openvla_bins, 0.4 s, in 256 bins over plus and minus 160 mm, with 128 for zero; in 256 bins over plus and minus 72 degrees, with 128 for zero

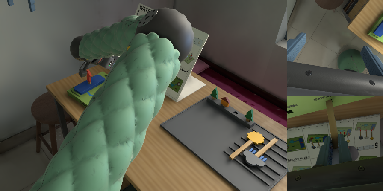R -115 -119 1181, 47 22 85, -74 -42 52, 13. L -488 -361 1140, -1 78 63, 88 30 -36, 110. Camera 776, 0 -78 -63

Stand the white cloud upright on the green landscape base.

128 134 133 128 128 128 16 128 128 128 128 128 128 255
